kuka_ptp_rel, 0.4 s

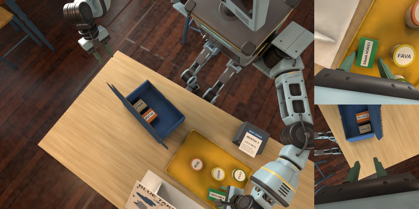R joints 136 43 -83 73 111 -99 -53, 589 -266 259, 1 30 -95, 100 -1 0, 40. L joints 119 52 -100 49 108 -75 -68, 627 500 18, 11 -19 -98, -88 -47 -1, 64. Torso joints 351. Base. Camera 734 229 946, -21 -25 -94, -72 69 -2

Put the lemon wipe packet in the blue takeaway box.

R: PTP_REL {A1 0.03, A2 0.23, A3 0.04, A4 0.31, A5 0.04, A6 0.02, A7 0.09}
L: PTP_REL {A1 2.87, A2 0.61, A3 0.81, A4 1.45, A5 -1.10, A6 -3.39, A7 1.76}
L: GRIP(38.4)
